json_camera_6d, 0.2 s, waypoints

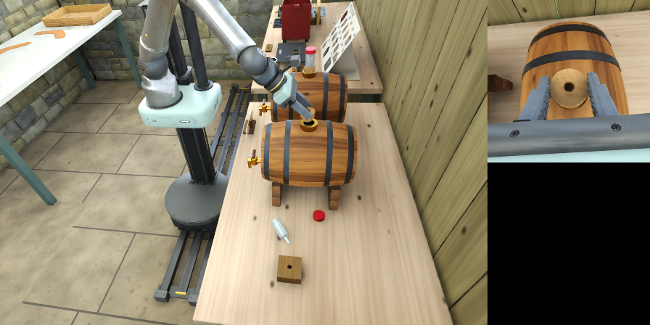R 196 -161 905, 76 54 36, -16 70 -70, 41. Base. Camera 868, -10 -72 -69
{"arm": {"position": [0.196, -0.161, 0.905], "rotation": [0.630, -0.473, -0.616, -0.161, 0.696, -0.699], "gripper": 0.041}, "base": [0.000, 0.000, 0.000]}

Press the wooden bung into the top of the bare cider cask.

{"arm": {"position": [0.202, -0.157, 0.908], "rotation": [0.629, -0.474, -0.616, -0.161, 0.696, -0.700], "gripper": 0.031}, "base": [0.000, 0.000, 0.000]}
